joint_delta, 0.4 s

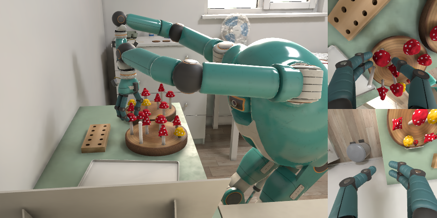R joints 107 98 -62 75 100 -104 -68, 507 -526 203, -1 0 -100, 29 96 0, 28, tips 0 -23 146, 12 22 146, -12 22 146. L joints 125 18 -72 60 -88 96 -75, 542 -108 115, 0 1 -100, -80 -59 0, 43, tips 0 30 146, 12 -30 147, -12 -29 146. Torso joints 349. Base. Camera 677 874 528, -24 -90 -37, -96 27 -1

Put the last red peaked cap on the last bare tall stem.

R500500500500500500501501t500499500i500500500m500500501 L513550514539518527574501t500501500i500500499m500500500 B500500500
